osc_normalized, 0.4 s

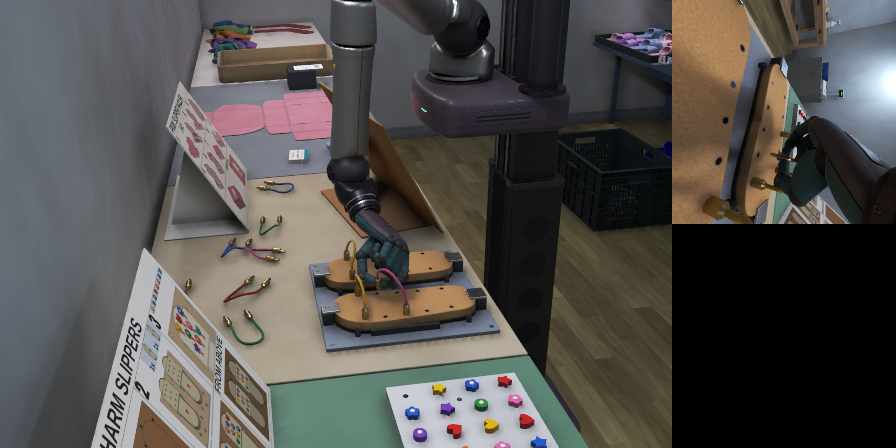R 310 374 59, 38 55 -74, -82 57 0, 0, tips 17 35 105, 19 55 108, 7 45 63, -10 43 56, -22 42 51. Base. Camera 495 1451 689, -10 -90 -42, -99 13 -4

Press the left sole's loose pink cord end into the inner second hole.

[-0.002, -0.041, -0.009, 0.196, -0.070, -0.013, 1.00, 0.000, 0.000, 0.000, 0.000, 0.000, 0.000, 0.000, 0.000, 0.000, 0.000, 0.000, 0.000, 0.000, 0.000, 0.000, 0.000, 0.000, 0.000]
